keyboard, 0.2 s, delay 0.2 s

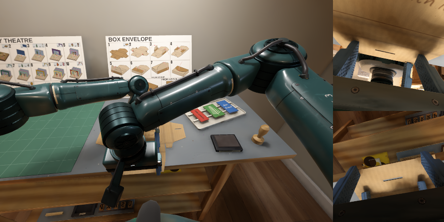R -77 359 185, -1 99 14, -100 0 -9, 98. L -78 356 241, 7 77 -64, 99 0 11, 90. Base. Head -6 38. Camera 372, 0 62 79, 100 0 0

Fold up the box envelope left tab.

R> r6 w2
